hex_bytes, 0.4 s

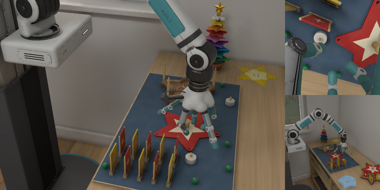R 163 678 860, -1 100 1, 73 0 68, 48, tips 0 -32 146, 112 -37 130, 19 26 147, -19 26 147, -112 -37 130. Base. Camera 1561, 0 54 84, 100 0 0

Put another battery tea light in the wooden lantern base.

70D6DDA827F97F68B8B2B800800800800800800800800800800800800800800800800800800
